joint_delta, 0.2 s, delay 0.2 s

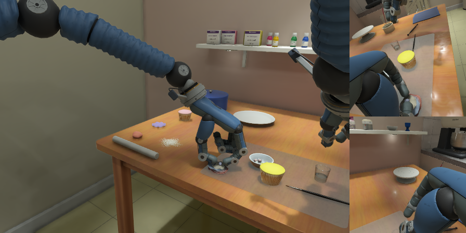R joints 141 34 -7 97 5 16 9, 820 -593 158, 45 27 -85, 70 -70 15, 2, tips 26 55 198, 29 95 200, 11 70 119, -18 65 106. L joints 103 -21 34 44 -1 -32 -35, 735 -307 19, -12 -7 -99, -50 87 0, 3, tips 29 -55 176, 32 -96 178, 11 -71 118, -18 -65 106. Torso joints 153. Camera 88 -616 421, 75 57 -33, 61 -80 1

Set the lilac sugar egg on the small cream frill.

R500500500500500500500499t500500500i500500500m500500499r500500500 L510502502507501498502499t500500500i500501500m500501501r500500500
